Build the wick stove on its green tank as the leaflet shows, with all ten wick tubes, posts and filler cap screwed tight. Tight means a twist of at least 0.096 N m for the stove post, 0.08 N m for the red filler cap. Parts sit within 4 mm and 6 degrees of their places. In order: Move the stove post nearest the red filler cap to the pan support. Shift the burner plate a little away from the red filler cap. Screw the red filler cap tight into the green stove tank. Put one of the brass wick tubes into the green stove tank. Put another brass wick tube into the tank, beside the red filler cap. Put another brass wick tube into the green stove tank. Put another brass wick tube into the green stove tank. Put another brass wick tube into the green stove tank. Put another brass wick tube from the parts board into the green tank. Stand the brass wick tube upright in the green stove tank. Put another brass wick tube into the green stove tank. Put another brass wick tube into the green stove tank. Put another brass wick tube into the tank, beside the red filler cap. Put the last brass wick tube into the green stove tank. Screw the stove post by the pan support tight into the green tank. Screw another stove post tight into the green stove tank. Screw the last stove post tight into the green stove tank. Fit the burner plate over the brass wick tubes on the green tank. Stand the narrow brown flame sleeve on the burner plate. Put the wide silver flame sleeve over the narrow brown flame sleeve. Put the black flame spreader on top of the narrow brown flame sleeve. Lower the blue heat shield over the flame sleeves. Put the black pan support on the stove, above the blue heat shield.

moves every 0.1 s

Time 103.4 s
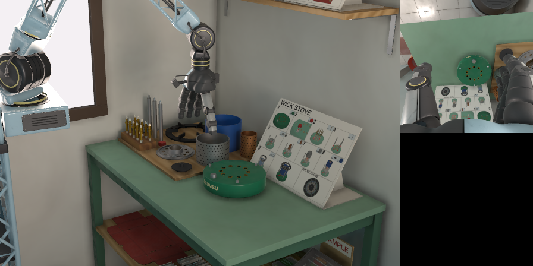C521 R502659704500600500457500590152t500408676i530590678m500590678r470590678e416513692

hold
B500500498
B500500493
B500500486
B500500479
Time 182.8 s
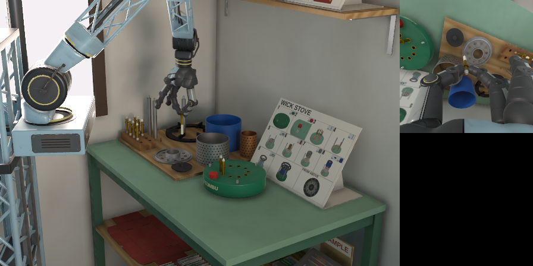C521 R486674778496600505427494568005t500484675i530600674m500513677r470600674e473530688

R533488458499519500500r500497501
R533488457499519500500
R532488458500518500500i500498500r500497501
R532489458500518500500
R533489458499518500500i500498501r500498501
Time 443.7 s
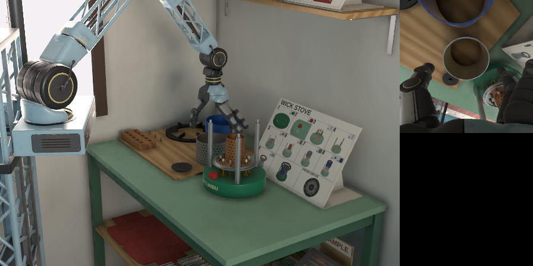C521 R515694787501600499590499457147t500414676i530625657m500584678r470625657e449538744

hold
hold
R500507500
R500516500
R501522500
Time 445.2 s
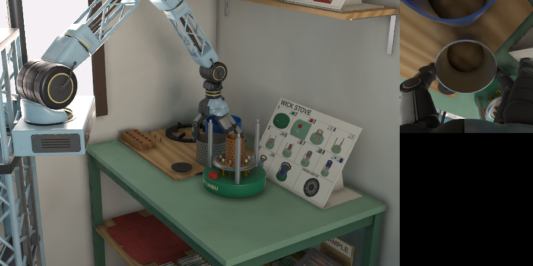C521 R515707787501600500590499457124t500425677i530616665m500571679r470614666e454546748

Ri500492506m500472501r500495504
Ri500492505r500494504
R500498500i500492505r500494504
R500490500
R500479499i500493504
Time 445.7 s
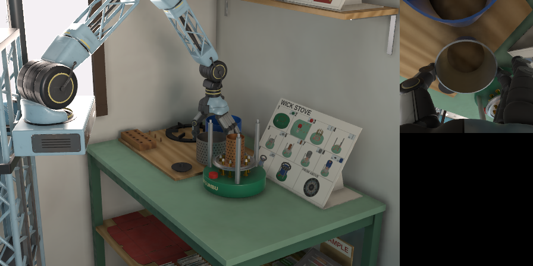C521 R515705787501600499590499457123t500425676i530605672m500572679r470606672e454545748

R500464499
R501453498
R502447496500501500500t500517502i500497501m500472501
R502445494
R503445491499502501500t500518502i500497501r500499500
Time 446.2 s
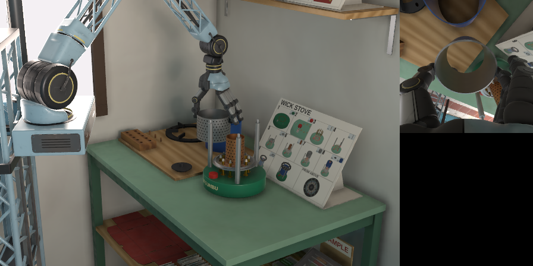C521 R515682785502600500590498456123t500424676i530598675m500571679r470605672e445531740

R504446487499503501500i500496501
R507448482500503500500r500498501
R508449477500504500500r500496502
R510454471499506501500
R513461465499507501500
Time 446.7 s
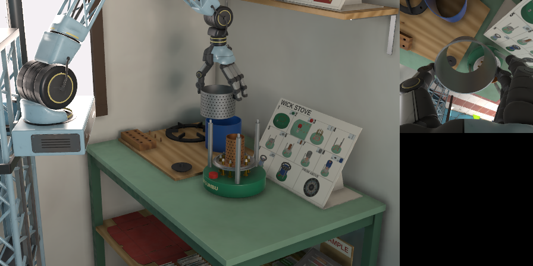C521 R520652773502600500585498448123t500425676i530594676m500571679r470601674e436518726

R516471458500509501500r500497501
R517478452500510500500
R518486448499510500500r500497501
R518491449499510500500r500496501
R518496452500510500500e505498489
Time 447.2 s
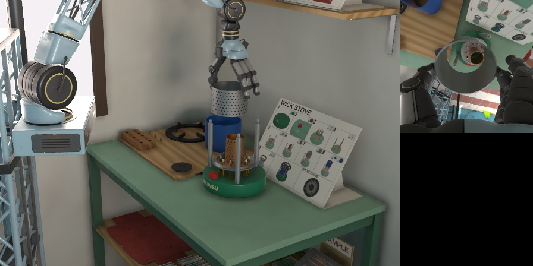C521 R528643750502600499576499435123t500425676i530594676m500571679r470596676e436513715

R516501456500509501500
R511507469499506500500
R506510483499503500500
R502507494
R501502498
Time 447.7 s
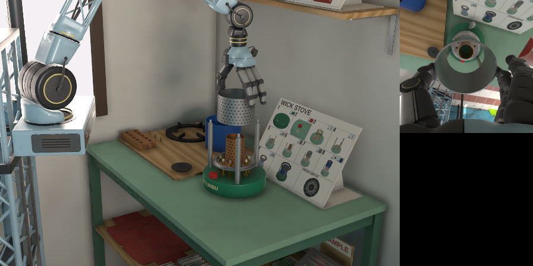C521 R534647736500600499569499428123t500425676i530594676m500571679r470594676e439513712

hold
hold
R499507500
R499518500500500499500
R499529500
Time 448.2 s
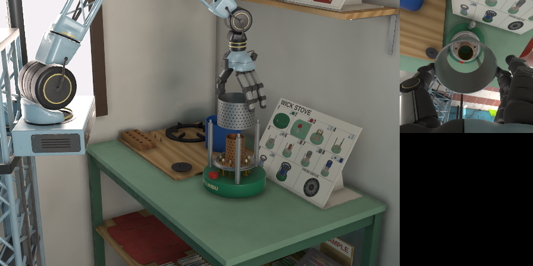C521 R534652735501600499569498428123t500425676i530594676m500571679r470594676e441514713

R499537499
R499541499500500499500
R499541499
R499540499
R499538499501500499500
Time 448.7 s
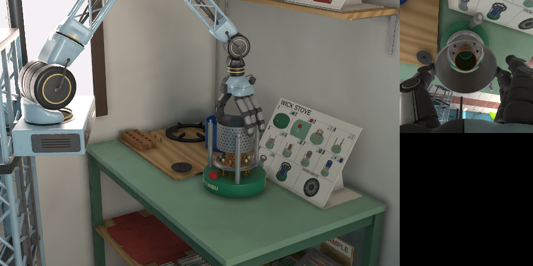C521 R533674735502600499569498428123t500425676i530594676m500571679r470594676e450522719

R499530499
R499520499
R499509499500500499500
hold
hold
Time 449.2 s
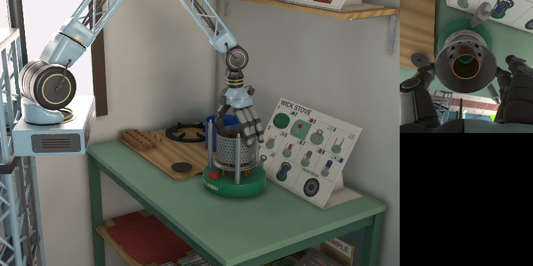C521 R533682735503600499569498428123t500425676i530594676m500571679r470594676e455526721

hold
R501503500
R501507501
R501508501
R501506500
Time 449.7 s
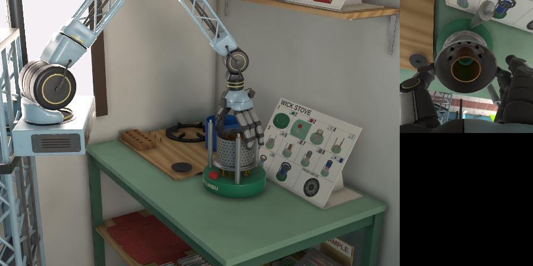C521 R533685735503600499569498428123t500425676i530594676m500571679r470594676e456528721

R500505500
R500505501
hold
hold
hold
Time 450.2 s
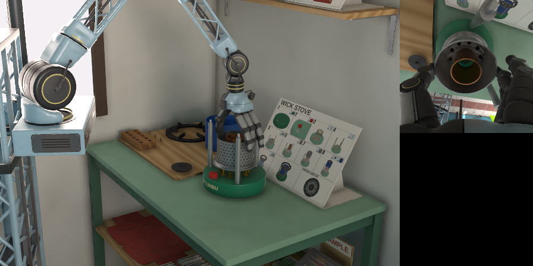C521 R534686735503600499569498428123t500425676i530594676m500571679r470594676e458529722

hold
R499501500t500514502m500479501
Rt500505501m500493501
Rt500499500m500500501
Rm500500501
Rt500499500m500500501
Rt500499500
Rt500496501i500504498m500503500r500504498
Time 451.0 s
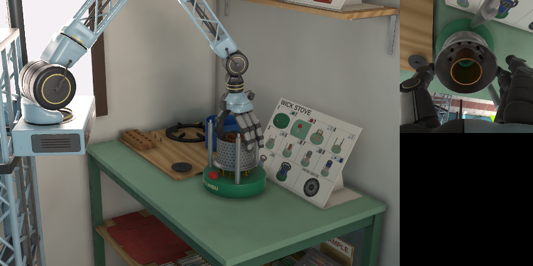C521 R533687735503600499569497428128t500422676i530594676m500574680r470594676e458529722

R500499500m500504500
R500491500i500505498r500505498
R500481500t500499500i500513493m500504499r500513493
R499468500t500499500i500516491r500515491
R499460500500501500500t500498499i500516490m500503499r500516490
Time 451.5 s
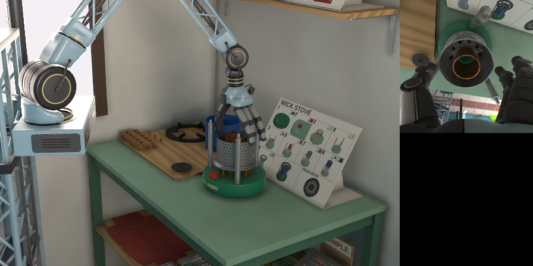C521 R533679736503600499569497428138t500418677i530608669m500579679r470607669e453525720

R493458503500503500500i500512491r500512492
R487462508500505500500t500498499i500512491m500500499r500513491
R481474511499506501500t500502500m500496500
R478487513499508501500t500506500m500493500
R477498514499509501500t500509500m500491500
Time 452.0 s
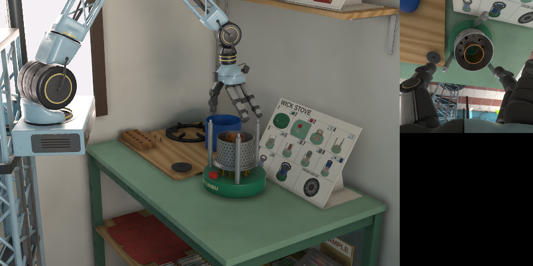C521 R526662740503600499561497421134t500419676i530625657m500577678r470624657e440516718

R477503514499508500500t500511500m500489500
R478507513500508500500m500489500
R479509512500508500500t500506500m500489500
R480511512500508500500t500506500m500489500
R479512513499507501500t500507500m500489500
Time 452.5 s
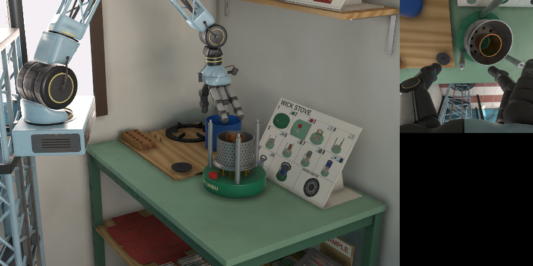C521 R514666747503600498548497412106t500431676i530625657m500560678r470624658e433515723

R480512512499507501500t500508500m500489500
R480513512500507500500t500509500m500489500
R480514512500507500500t500509500m500488500
R480514511500507500500t500509500m500488500
R482515511500507500500t500509500m500488500
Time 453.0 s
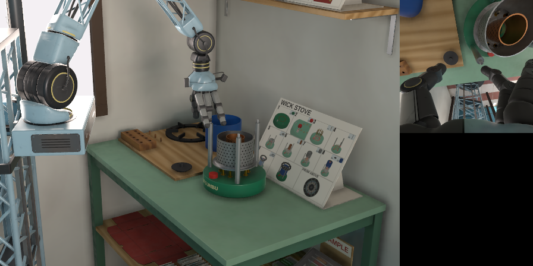C521 R503674753502600497536496407077t500442676i530625657m500543678r470624658e429517729

R482515511500507500500t500509500m500489500
R482517510500507500500t500509500m500489500
R483518510500506501500t500510500m500494500
R485519509500506501500t500511500m500494500
R485520508499505500500t500512500m500495500
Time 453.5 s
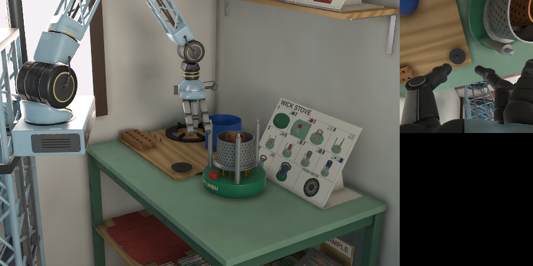C521 R493683759501600496524496403050t500456676i530625657m500529678r470624658e428521737

R485522509500505500500t500512500
R485526509500505500500t500512500
R488529507500505500500t500503499m500496499
R489532506500504500500t500507497i500497502m500488496r500498501
R492533505500503500500t500503500i500500499m500501500r500501499
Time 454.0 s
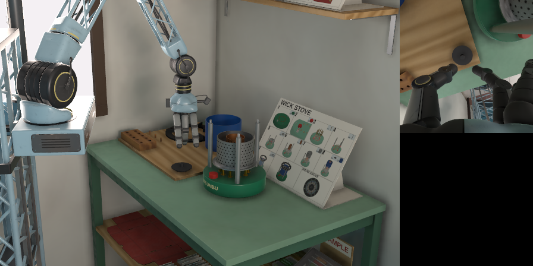C521 R486698763501600495514495401030t500468675i530624658m500521677r470623659e430529747

R495533503t500503500i500500499m500499500
R497528501501501500500t500507499i500496504m500494498r500501499
R499521500t500502500i500501500m500504501r500504496
R500510499i500502499
hold
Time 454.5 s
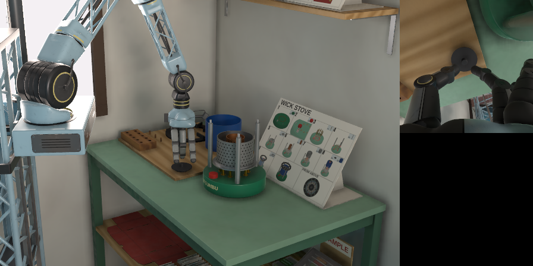C521 R485711764501600495513495401026t500473675i530624658m500522677r470621661e437537752

Rr500503497
R500500499r500503497
hold
R500500500r500503497
R500503500
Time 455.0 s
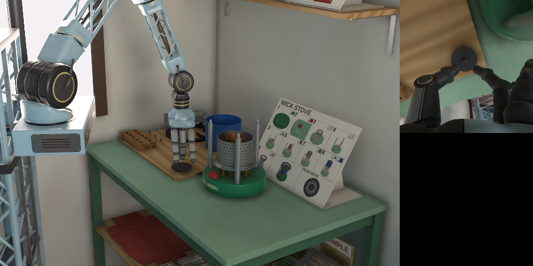C521 R485711764501600495513495401029t500473675i530624657m500525678r470619662e437537751

R500508501r500503497
R500514501r500503497
R499517501r500506494
R499517500t500502500m500497500
R500515500t500506500m500493500
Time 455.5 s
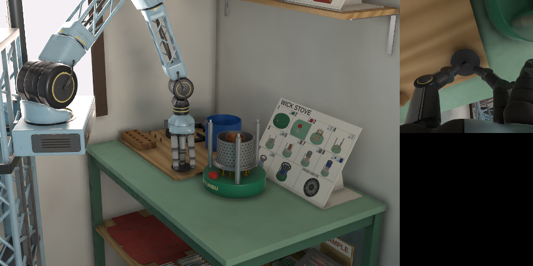C521 R484718764500600495513495401028t500473675i530624657m500525678r470618663e441542754

R501510500t500509501m500495500
R500504500t500504501m500495500
Rt500504501m500495500
Rt500501499m500497499
R500502499499500500500t500506498i500498501m500492497r500504497
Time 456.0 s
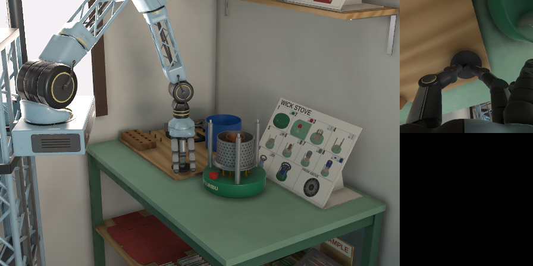C521 R485720764501600496513496401015t500480676i530624657m500518678r470619662e443543754

Rt500510496i500495505m500485493r500500499
Rt500513495i500492507m500481492r500495503
Ri500492506r500492506
R500496499i500492506r500492506
R500487499i500493505r500492505
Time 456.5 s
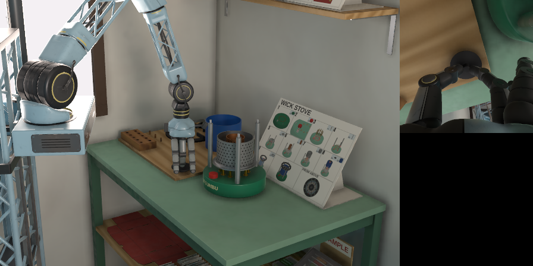C521 R485721764501600495513495401011t500481675i530614666m500516677r470614665e443543755

R500473499i500493505r500492505
R500458499r500492505
R501450499500499500500r500492505
R503447498i500499500r500492504
R506445496499498500500
